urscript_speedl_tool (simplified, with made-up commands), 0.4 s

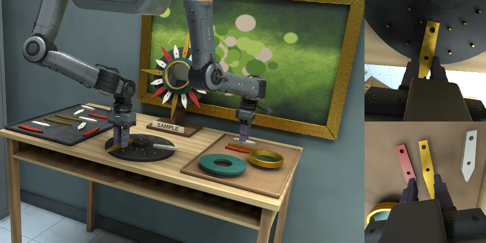R 304 497 1527, 0 100 0, 40 0 91, 31. L -186 503 1352, 0 100 0, 87 0 -49, 23. Base. Camera 1358, 2 28 96, 100 -9 0

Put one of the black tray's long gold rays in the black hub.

right: speedl(in_tool([-0.012, 0.010, 0.009, 0.00, 0.00, 0.00]), a=5)
right: rq_move(170)
left: speedl(in_tool([-0.007, 0.014, 0.024, 0.01, 0.01, 0.07]), a=5)
left: rq_move(218)
set_base([0.000, 0.000, 0.000])
